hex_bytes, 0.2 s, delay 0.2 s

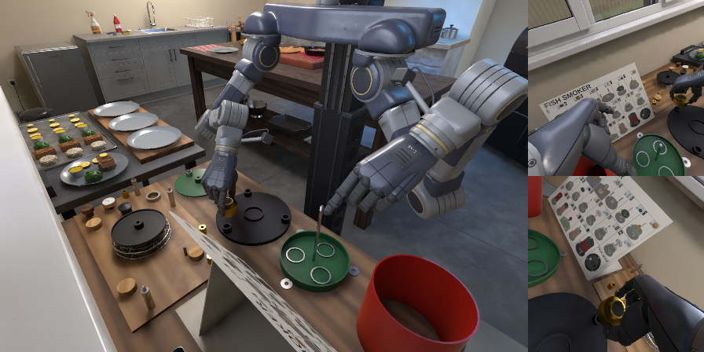R -99 472 560, 0 100 0, -29 0 -96, 30, tips 14 15 124, 15 75 125, 6 45 63, -10 43 56, -22 42 51. L 155 300 377, -22 93 31, 82 0 58, 72, tips 15 12 123, 15 -106 124, 6 -44 75, -10 -40 66, -21 -39 60. Base. Camera 582, 0 56 83, 100 0 0

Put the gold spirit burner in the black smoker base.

89568292F8058188E4D8C800800800800800800800800800800800800800800800800800800800800800408800800800800800800800800800800800800800800800800800800
